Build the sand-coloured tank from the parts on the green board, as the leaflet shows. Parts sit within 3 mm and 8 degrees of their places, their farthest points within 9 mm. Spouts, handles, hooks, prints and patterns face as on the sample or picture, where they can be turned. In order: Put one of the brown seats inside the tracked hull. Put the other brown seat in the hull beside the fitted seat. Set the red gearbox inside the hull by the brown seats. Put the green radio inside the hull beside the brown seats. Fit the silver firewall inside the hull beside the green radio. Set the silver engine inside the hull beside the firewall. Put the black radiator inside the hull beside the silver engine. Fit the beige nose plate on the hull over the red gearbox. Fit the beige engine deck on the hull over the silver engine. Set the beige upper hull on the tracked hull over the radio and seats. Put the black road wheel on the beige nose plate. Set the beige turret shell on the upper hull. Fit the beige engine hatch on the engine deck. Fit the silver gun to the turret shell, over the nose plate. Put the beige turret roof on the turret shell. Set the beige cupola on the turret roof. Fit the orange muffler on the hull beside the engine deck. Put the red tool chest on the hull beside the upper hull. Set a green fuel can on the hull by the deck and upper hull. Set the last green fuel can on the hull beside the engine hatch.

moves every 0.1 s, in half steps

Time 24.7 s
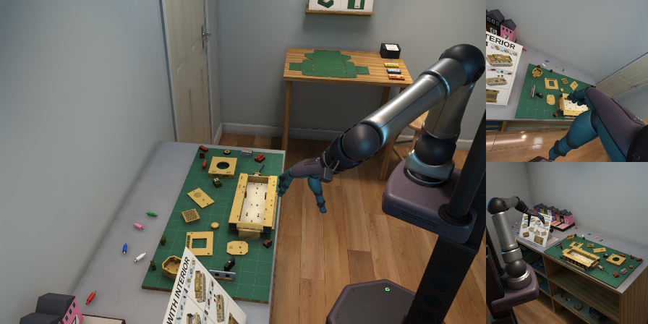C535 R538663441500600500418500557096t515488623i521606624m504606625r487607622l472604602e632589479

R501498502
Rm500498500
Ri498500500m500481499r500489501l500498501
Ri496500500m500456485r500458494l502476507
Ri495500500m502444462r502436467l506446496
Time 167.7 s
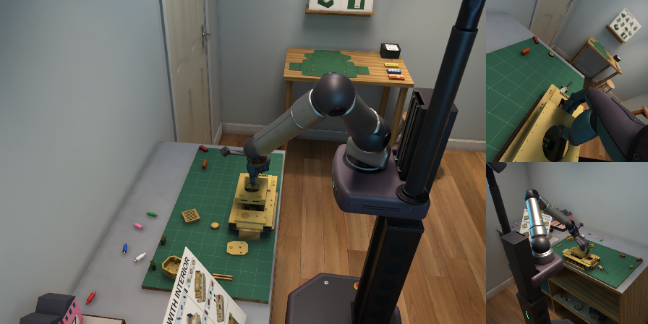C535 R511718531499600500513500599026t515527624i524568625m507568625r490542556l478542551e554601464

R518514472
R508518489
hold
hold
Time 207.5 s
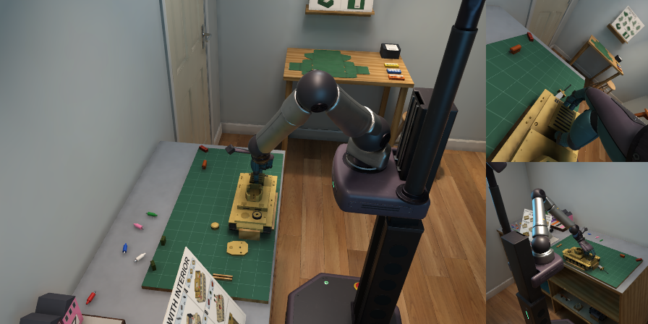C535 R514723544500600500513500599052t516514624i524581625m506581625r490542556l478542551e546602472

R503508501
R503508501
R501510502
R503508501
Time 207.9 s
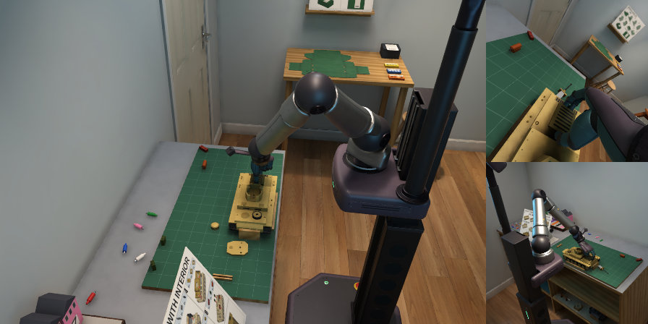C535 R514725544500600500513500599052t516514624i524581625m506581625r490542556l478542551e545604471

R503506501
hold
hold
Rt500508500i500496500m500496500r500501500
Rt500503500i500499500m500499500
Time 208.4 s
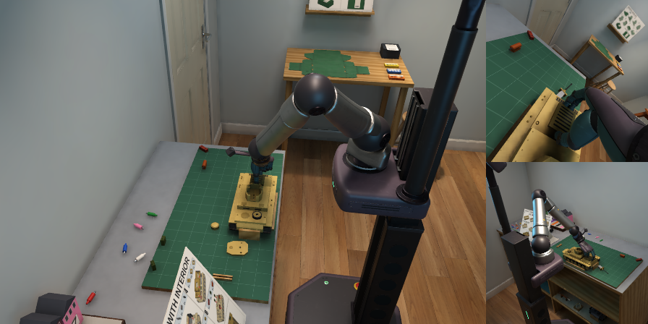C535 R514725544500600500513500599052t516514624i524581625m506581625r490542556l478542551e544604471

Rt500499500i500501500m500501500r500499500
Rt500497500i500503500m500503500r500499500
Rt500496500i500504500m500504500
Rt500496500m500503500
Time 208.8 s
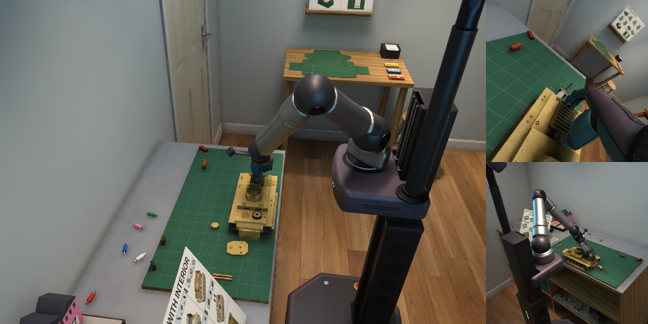C535 R514725544500600500513500599055t516514625i524584625m506583625r490542556l478542551e544604471

Rt500495500
hold
Rt500494500
Ri500501500m500501500
R503498501t500493500m500502500
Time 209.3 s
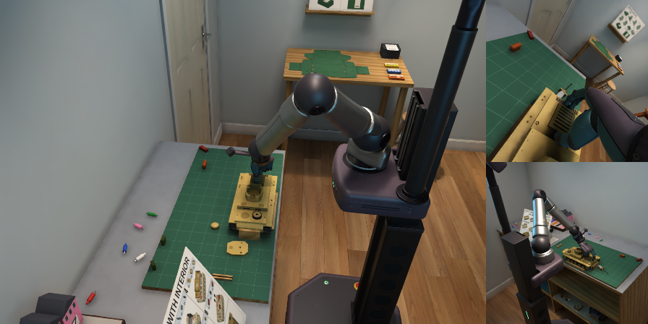C535 R514725544500600500513500599057t516513625i524585625m506585625r490542556l478542551e544604471

R501488502500498500500
R502476504500494500500t499503500i500495500m500495501r500498510l501497509
R502470510500482500500t499510500i500488500m500488500
R502474519500468500500m500488500
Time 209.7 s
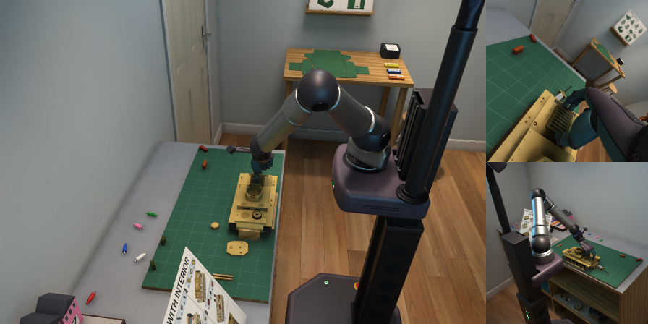C535 R514722545501600500507500600047t515517625i524578626m506578625r490540565l479539558e546602472

R502482528500458500500t500510500i500488500m500488500
R502488537500454500500t500501500i500498500m500499500
R503490543500452500500t501506498i499496499m500497499r500501498l500501499
R502492550498452501500t500504500i500496500m500496500r500501500l500501500
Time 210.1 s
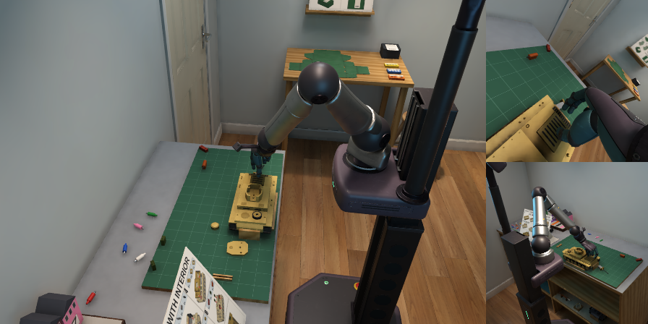C535 R514720550501600500481500598033t515524624i524571625m506572625r490540565l479539559e547599475

R503496556499452503500t500503500i500497500m500497500
R502498559501452502500t500505499i500497499m500497499r500500499l500500499
R503500556501452502500t500501500i500499500m500499500r500499500l500500501
R503502554500452500500t500505499i500497500m500497500r500500499l500500499
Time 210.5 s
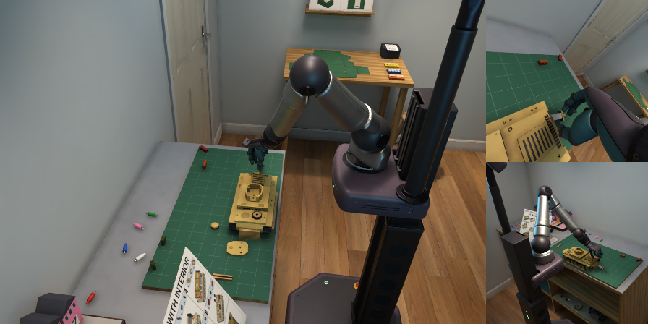C535 R514720560501600500454500589026t515527624i524568625m506568625r490540565l479539559e542598484

R504506549500452500500t500499500i500501500m500501500r500500501l500500501e464512559
R503508543499452503500t500505499i500498499m500498499r500500499l500500499e462518556
R502512537499452503500t500497500i500501500m500500501r500500501l500500501e458526551
R503516530498452501500t500498501i500500501m500499501
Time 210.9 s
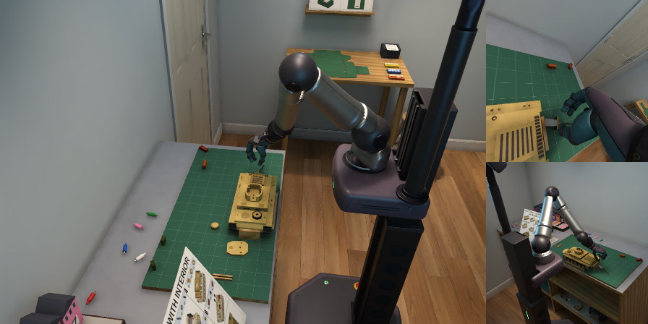C535 R514721567500600500432500573023t515529623i524567625m506567625r490540565l479539559e536600494

R502518523500452500500
R503522516500452500500
R504530509501454502500
R504538505499456503500
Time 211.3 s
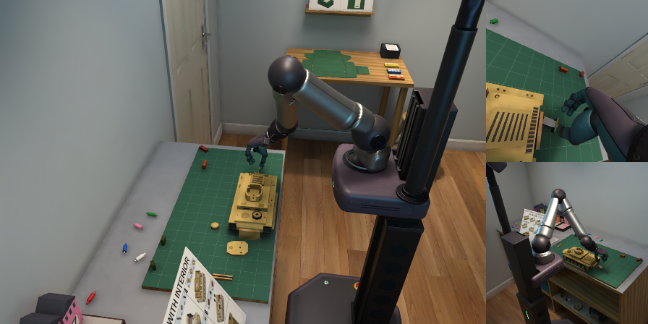C535 R514726569501600500414500552026t515527625i524567626m506567626r490540566l479539560e530605502

R504544503499468503500
R501544502498480501500e463554524
R503532501500490500500
hold
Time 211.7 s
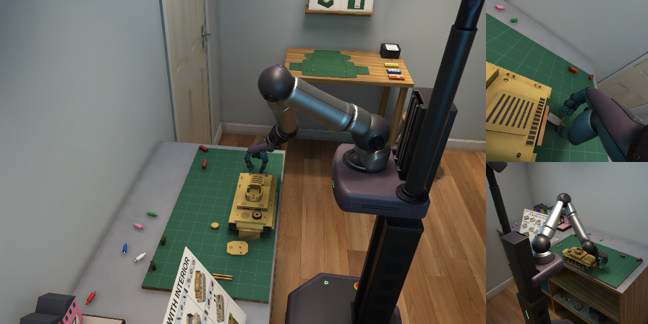C535 R514732569500600500409500541025t515527625i524567626m506567626r490540566l479539560e524614507

hold
hold
hold
R498510492
R495520485
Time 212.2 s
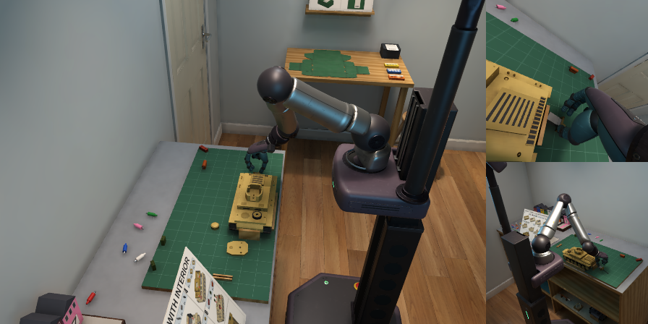C535 R514733569500600500409500541025t515527625i524567626m506567626r490540566l479539560e523615507

R494530483
R496532487
R499532494
R501528497
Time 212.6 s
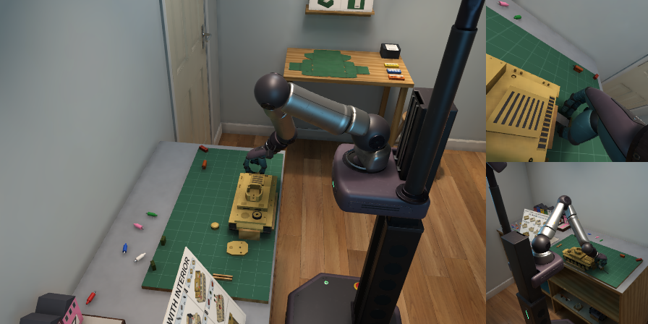C535 R513738567500600500409500541025t515527625i524567626m506567626r490540566l479539560e521620505

hold
hold
hold
Rt500505500i500494500m500495500
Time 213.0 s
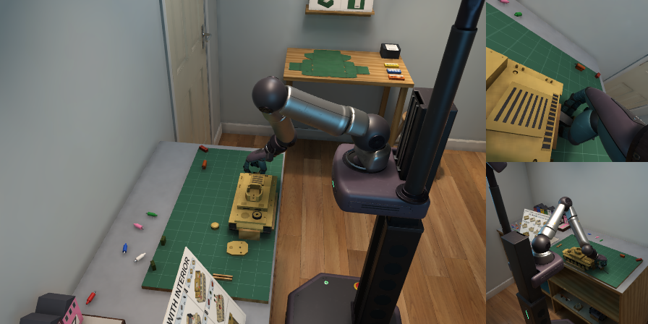C535 R513740567500600500409500541025t515527625i524567626m506567626r490540566l479539560e520622506

hold
Rt500505500i500494500m500494500
Rt500505500i500494500m500494500
Rt500500499i500494500m500494500
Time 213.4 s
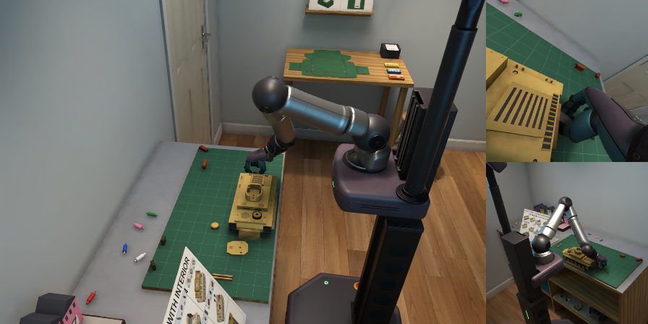C535 R513740567500600500409500541016t515531625i524561626m506561626r490540566l479539560e520622506

Rt500504499i500497499m500498499
Rt501511497i499497498m500497498r500500498l500500498
Rt502518495i499496498m500496497r500500497l501500497
Ri499494498
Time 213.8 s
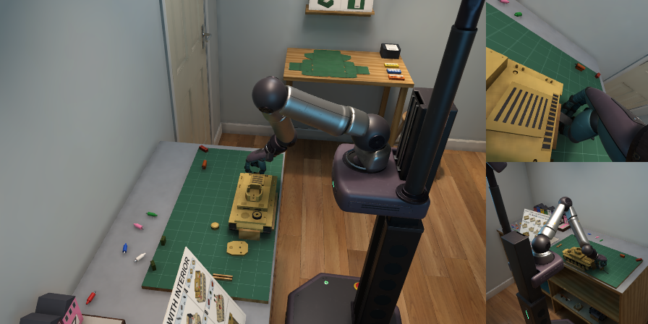C535 R513740567500600500409500541014t515532624i524560626m507561626r490540564l479539558e520622506

Ri499492497m499493496r500500497l501501497
Ri498491497r500500497
Rm499492497l500500498
Rr500500497l500500498
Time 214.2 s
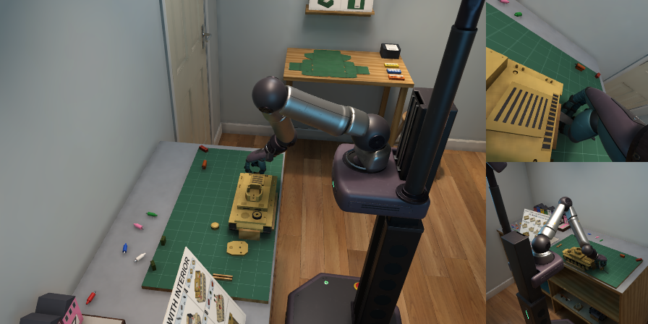C535 R513740567500600500409500541013t515532624i524560626m506560625r491540561l479540555e520622506

hold
Rm500493497r499500497l500501498
R501490502
R501472502r500501498l500501498
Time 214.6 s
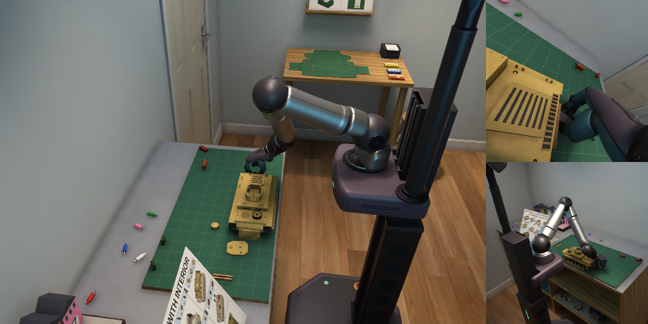C535 R513740567500600500409500541013t515532624i523560626m506560625r490540558l479541553e520622506

R503450501500498500500e525452492
R503432501500492500500e535438494
R505434502500482500500t501515495r499501499l500501499
R504450505500470500500
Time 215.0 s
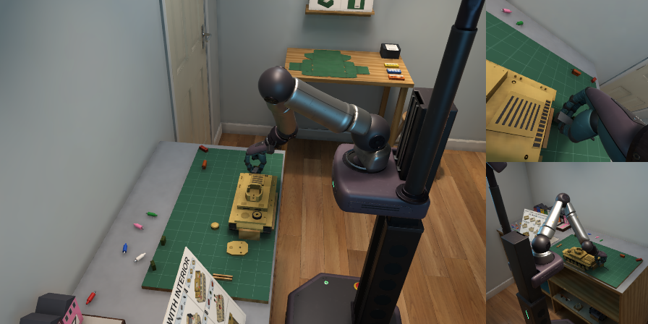C535 R513731567500600500407500537013t515532624i523560626m506560625r490541557l478542552e524613505

R506472508500460500500
R508488512498454501500r500502499
R510494515498452501500
R514498515498452501500e487520548
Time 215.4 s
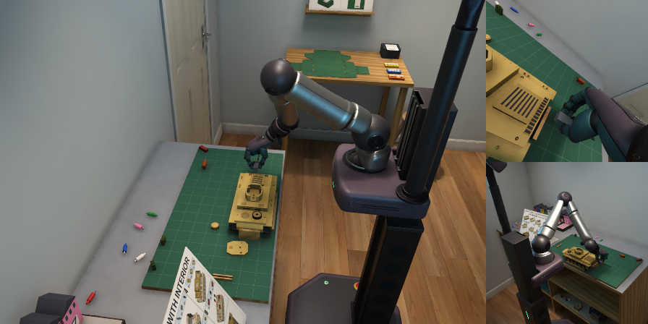C535 R514727568500600500401500513013t515532624i523560626m506560625r490543556l478542551e525611512

R515498517500452500500
R515500517500452500500
R515498517500452500500
R516498519498452501500
